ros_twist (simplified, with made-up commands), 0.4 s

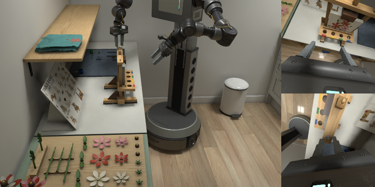R 612 -53 1107, 1 -2 -100, 97 -23 1, 29. L 585 219 1070, 47 -49 -74, -70 -72 3, 82. Base. Camera 1799 1170 1734, -65 -57 -51, -66 75 1

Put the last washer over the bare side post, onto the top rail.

right_twist: {linear: {x: -0.009, y: 0.007, z: 0.078}, angular: {x: 0.05, y: 0.03, z: 0.02}}
right_gripper: {position: 0.030}
left_twist: {linear: {x: 0.000, y: 0.000, z: 0.000}, angular: {x: 0.00, y: 0.00, z: 0.00}}
left_gripper: {position: 0.082}
cmd_vel: {linear: {x: 0.000, y: 0.000}, angular: {z: 0.000}}
